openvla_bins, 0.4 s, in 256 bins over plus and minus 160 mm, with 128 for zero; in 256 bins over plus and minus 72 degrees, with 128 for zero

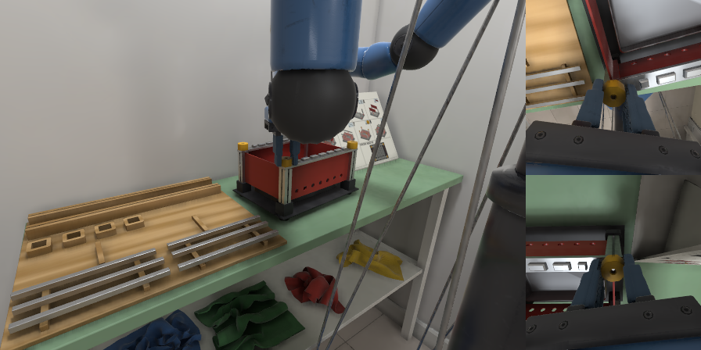R 148 -144 961, 0 94 35, 67 -25 69, 29. L 55 -36 678, 0 94 35, 98 -8 20, 28. Base. Camera 362, 0 -94 -35

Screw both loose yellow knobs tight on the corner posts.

128 128 128 128 128 128 119 128 128 128 128 128 128 118 128 128 128
